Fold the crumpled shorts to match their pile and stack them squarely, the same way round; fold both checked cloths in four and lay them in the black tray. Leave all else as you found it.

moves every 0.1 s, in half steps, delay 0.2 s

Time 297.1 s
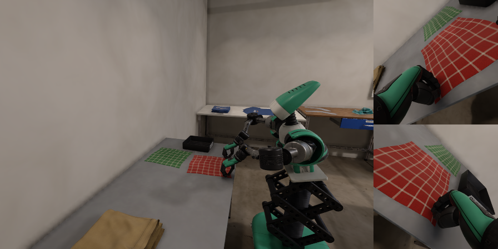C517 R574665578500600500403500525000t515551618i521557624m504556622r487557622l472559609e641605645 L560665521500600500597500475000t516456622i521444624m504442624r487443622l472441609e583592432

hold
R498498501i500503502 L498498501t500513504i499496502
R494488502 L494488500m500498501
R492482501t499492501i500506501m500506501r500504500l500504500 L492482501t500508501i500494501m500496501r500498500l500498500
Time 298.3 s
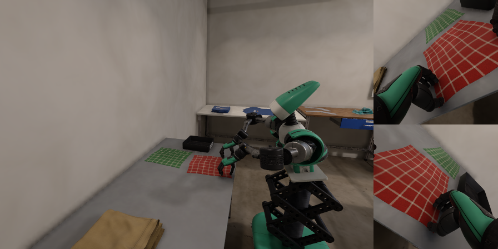C517 R571662577498600501403498525042t515519624i521575626m504575625r487575622l473577609e639604645 L557662521498600501597502475041t515481624i521425626m504425626r487425622l472423609e584591431

hold
L500500500501500502500
hold
hold
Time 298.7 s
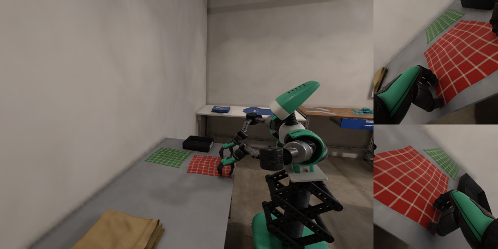C517 R570662577497600501403497525042t515518624i521575626m504576625r487576622l473578609e638604644 L556662521497600501597503475042t515482624i521424626m504425626r487424622l472423609e584591432

hold
R500502500 L500502500
R500504500 L500506500
R500506500 L500508500
R500508500 L502508499
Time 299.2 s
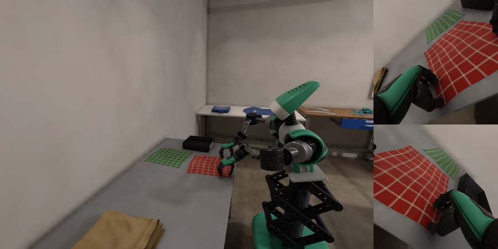C517 R570662577497600501403497525042t515518624i521575626m504576625r487576622l473578609e638604644 L556663521496600501597504475042t515482624i521424626m504425626r487424622l472423609e584591431

R500508500 L502508499
R500508500 L502508499
R500506500 L500508500
R500498500 L500500500
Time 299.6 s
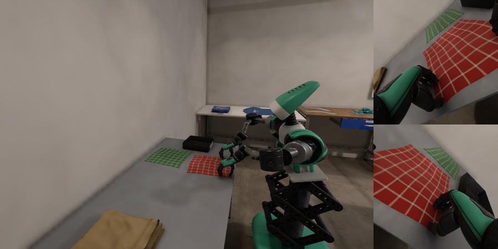C517 R570664577497600501403497525042t515518624i521575626m504576625r487576622l473578609e638605644 L556664521496600501597504475042t515482624i521424626m504425626r487424622l472423609e584592431

hold
hold
hold
hold
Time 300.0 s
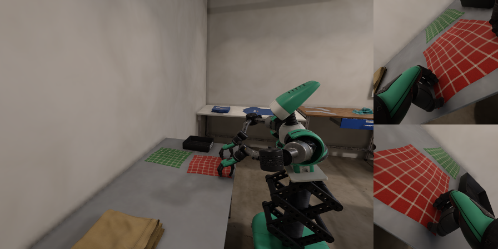C517 R570664577497600501403497525042t515518624i521575626m504576625r487576622l473578609e638605644 L557664521497600501597504475042t515481624i521424626m504425626r487424622l472423609e584592431

hold
R500500500
R500504500 L500502500
R500506500 L500504500
R500508500 L500506500
hold
R500508500
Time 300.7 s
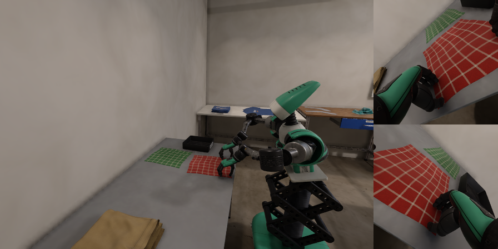C517 R570664577497600501403497525042t515518624i521575626m504576625r487576622l473578609e638605644 L557664521496600501597504475042t515482624i521424626m504425626r487424622l472423609e583592432

L498508501t501501500
Rt501500500
R500506500
hold
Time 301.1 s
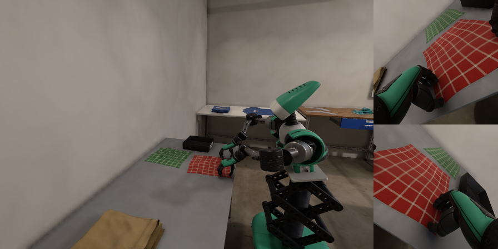C517 R570664577497600501403497525042t514519624i521575626m504576625r487576622l473578609e638605644 L556665521496600501597504475042t515482624i521424626m504425626r487424622l472423609e583592432

hold
Rt501502501i500498500m500497500r500498500l500498500 Lt501498501i500503500m500502500r500502500l500502500
R500506500499500503500t501505500i500495499m500498500r500493500l500493500 L500506500t501497500i500504499r500507500l500507500
Rt501512498i500492498m500497499 Lt501491499i500507499m500503499
R500506500501500502500t502522495i499488497m500494498r500494500l500494500 L499506498501500502500t500496500i500502500m500503500r500502500l500501500
Rt502517496m500495499r500497500l500497500 Lt501493499i500504499m500502499r500503500l500503500
R498504501501500504500t500494502i500504502m500500501r501500500l500499500 Lt500500501i500501500m500502500r500500499l501500500
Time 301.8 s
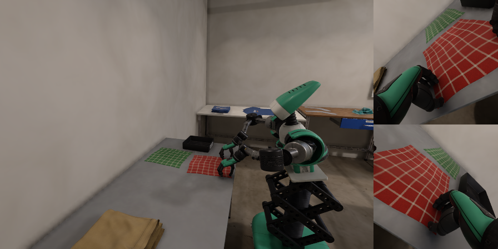C517 R570664577497600500403497525035t514522624i521570625m504573625r487570622l473572609e638606644 L557665521497600501597503475037t515480624i521429625m504427625r487430622l472428609e583593432

Rt500496502i500502501m500500501r500497500l500497500 L500504500500500504500t500497501i500503500m500505500r500502500l500503500
R500504500t500505499i500496500m500497500r500496500l500496500 L500504500t500498501r500501500
Rt502517494i500488496m500493498 Lt500494499i500503500m500501500r500504500l500504500
R500506500501500502500t502519493i500488497m500493498r500497500l500497500 Lt502483496i500509498m500504499r500506500l500505500
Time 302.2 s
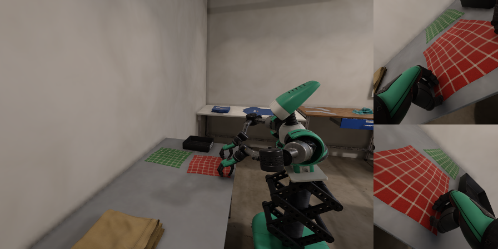C517 R569665577495600501403495525021t516533622i521567625m504570625r488568622l473569609e638606644 L556665521496600501597505475030t515476624i521431625m504430625r487431621l473429609e583593431

R500504500t502516494i500491497m500494499r500497500l500497500 L499506498501500502500t500495500i500504500m500505500r500504500
Rt501509497i500493499m500496500r500497500l500497500 Lm500504500
R503504501t501508497i500492498m500496500r500497500l500497500 L502502499501500502500t500500501i500500501m500501500r500503500l500503500
Rt501508497i499491497m500496499r500497500l500497500 Lt501486495i500509497m500504498r500504500l500504500
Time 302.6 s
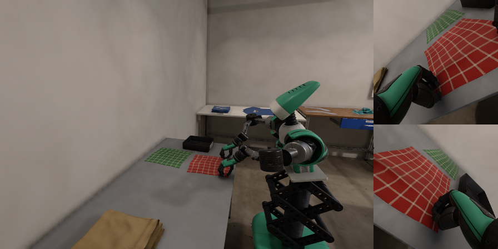C517 R569665577494600502403494524000t517549617i521557623m504563623r487563622l472565609e638606644 L556665521494600501597506475013t516464622i521438624m504435625r487437622l472434610e583593432

R500506500501500502500t501509496i499490497m500495499r500496500l500496500 L500506500501500502500t502483494i500511497r500505500l500504500
R500508500t501508497 Lt500504502i500501501m500501501r500502500
Rt502511495i500488496m500497500r500497500 Lt499508504i500498502m500501502r500503500l500503500
R503506501t503513494i500488495m500497499r500498500l500498500 Lt499507504i500499502m500502502
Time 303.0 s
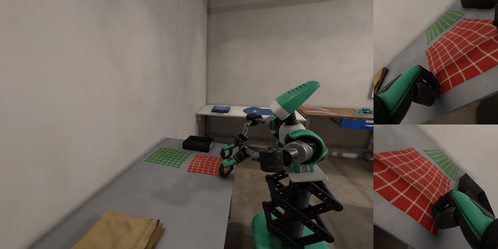C517 R569665577493600502403493524000t516550618i521557623m504558622r487559622l472561609e639606644 L556665520493600502597507475000t516455620i521444623m504439623r487440622l472438610e583593431

R498500501500500500500t500487506i500500502m500500503r500500499l501500500 L500502500m500504501
Rt500494504i499499500m500502502r500499500l500499500 L500502500t500496499i500505499m500502499r500504500l501504500
Rt502507498i499493497m500499500r500499500l500498500 Lt502484493i499511496m500505497r500505500l501505500
Rt504524488i499486494m500494497r500497500l500497500 Lt503475488i499516494m500507497
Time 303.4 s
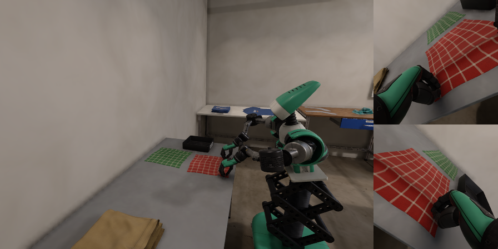C517 R569665577492600502403492525000t516549619i522556624m504556623r487556622l472558609e639607645 L556665521492600502596508475002t515459623i521443625m504442625r487443622l472441610e584593431

Ri499487495r500497500l500497500
Rt503516493i499489496m500497499 Lt501510504i500496501m500498502r500497500l500498500
Rt500488504i500501501m500503502r500503500l500503500 Lt501511504i500496501r500495500l500495500
R500502500i500501501 Li500495500
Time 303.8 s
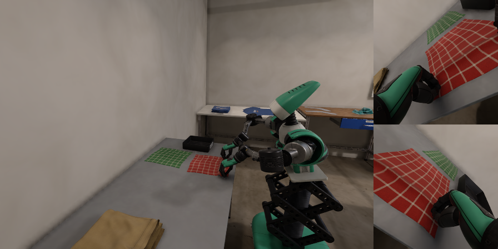C517 R569665577492600502403491524000t515549620i521555624m504554623r487554622l473556609e639607644 L556665521493600502597508475000t514452620i521447625m504446624r487448622l473446610e584593431

Ri500502501 Lt501507502i500496501
R500502500t501499502i500499501m500498501r500495500l500495500 L500502500t501500501i500503500m500503500r500505500l500506500
R500496500i500496501m500497501r500495500l500495500 L500496500m500505500l500506500
R498490501m500496501r500495500l500494500 L498490501t500499501i500506500r500506500l500506499
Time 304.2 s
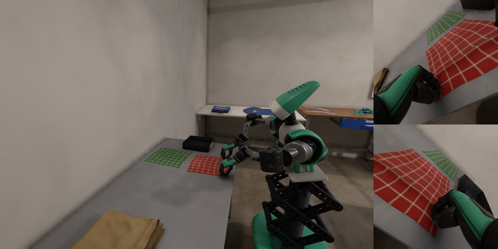C517 R569665577492600502403491524000t514543622i521555625m504556624r487556621l473558609e639606644 L556665521493600502597508475000t514458623i521443625m504444625r487443622l473442610e584593431

R496486501t500503501i500493499m500495500r500495500l500494500 L496486501t500498501i500506500m500505500r500506500l500505499
R496484501i500493498m500495500r500495500 L498484501t500496500i500506499m500505500
R498484501t500505500m500494500 L497484499t500495500i500507498m500505500l500503500
R500486500t502511496i499491497m501497498 L498486501t501495499i500504499m500501500
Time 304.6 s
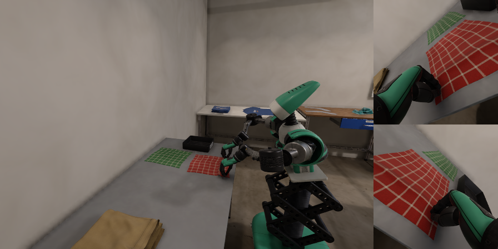C517 R569663577492600502403492524000t515542625i521553626m504552626r487551622l472552610e639606645 L556663521493600502597507475000t515458625i521447626m504449625r487450622l473448609e584593431

Rt501502498i499499499m500501499r500503500l501504500 L498492501t501497499i499502499m500499499r500497500l500497500
Rt501501499r500504500 Lt500498499i499501500l500496500
Rt501509496i499496498m500499499
Rt503518493i499492497m501496498 Lt501494498i500502499m500501499
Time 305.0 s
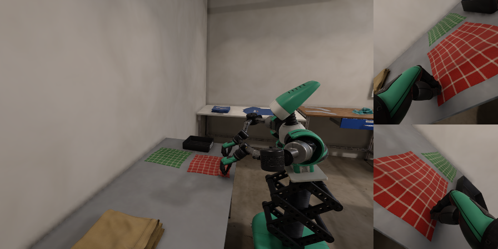C517 R569661577492600502403492524000t514542625i521551626m504550625r487547622l472549609e639605645 L556661521493600502597507475000t515458625i522449626m504450626r487452622l472451609e584592431

Rt502513496i500496498m501497499 Lm500501500
Rt502507497i500498499m500499499 Lt501496499i500501500
Rt501502499i501501500m499500500
Rt501502499 Lt501497499
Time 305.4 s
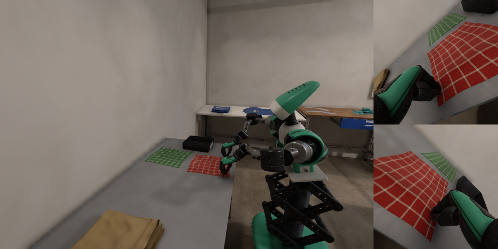C517 R569661577492600502403492524000t513542625i521549625m504550625r487551622l473553610e639605645 L556661521493600502597507475000t514459625i521450625m504450625r487449622l472447609e584592431

Rt501503499
Ri500502500m501500500 Lt501497499
hold
Lt501496499
hold
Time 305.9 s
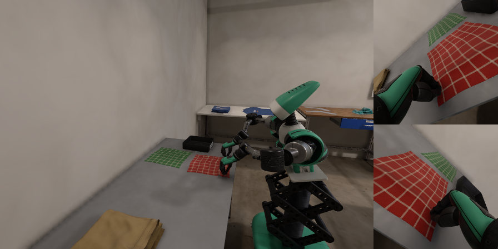C517 R569661577492600502403492524000t513541625i521549625m504550625r487551622l473553610e639605645 L556661521493600502597507475000t514459625i521449626m504450625r487449622l472447609e584592431

Rm500499500
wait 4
R500498500t501502499i501503501m500501500r500501500l499501500 L500498500t501497499i500500499m500499500r500499500l500499500
R500498500499502498500t501493501i501512503m499508501r499509501l498508501 L498498501499502498500t501506500i500492501m500492500r500491501l498491502
Rt501478501i502526503m499519502r499523501l498520502 Lt501520501i501478502m499479503r499476501l498480502
R502498499499502498500t501470500i501530501m500527500r500527501l500529500 L497498499t501524500i501469500m500473500r500473500l501473500
R502498499499502498500t500475499i499525499r501519499 L497498499499502498500t500525499i500476499l502478499
